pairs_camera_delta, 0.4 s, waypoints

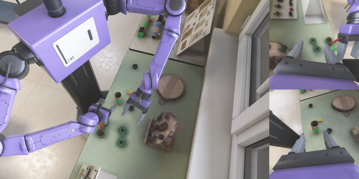R -138 80 980, 33 -33 88, 92 34 -21, 62. L -16 137 899, -41 85 34, -80 -51 31, 73. Base. Camera 1041, -2 -49 -87

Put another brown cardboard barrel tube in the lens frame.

R: position x=+30 y=-38 z=+35 rotation rx=-2.0 ry=-2.6 rz=-4.1 | L: position x=+43 y=+38 z=+19 rotation rx=-7.5 ry=-4.7 rz=+2.6 grip=+2 | base forward=+0 left=+0 turn_left=+0.0
